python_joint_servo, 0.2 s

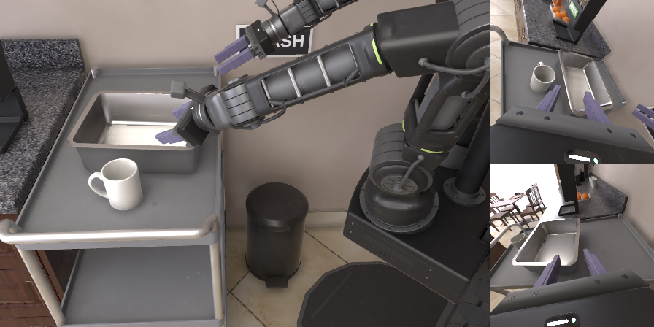R joints -63 43 -55 104 99 41 70, 623 112 1039, 53 68 -51, 80 -60 3, 54. L joints 23 -21 -12 133 49 21 118, 470 411 1060, 81 -2 -58, 24 -90 36, 55. Torso joints 524. Camera -141 852 1573, 52 -57 -64, -74 -68 0
right.servo_j([-1.096, 0.749, -0.964, 1.808, 1.733, 0.710, 1.214])
right.gripper.move(0.054)
left.servo_j([0.407, -0.366, -0.211, 2.321, 0.860, 0.363, 2.062])
left.gripper.move(0.055)
torso.move(0.524)

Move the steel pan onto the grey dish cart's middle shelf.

right.servo_j([-1.047, 0.883, -0.916, 1.636, 1.723, 0.658, 1.405])
right.gripper.move(0.048)
left.servo_j([0.258, -0.300, -0.212, 2.367, 0.996, 0.050, 2.055])
left.gripper.move(0.048)
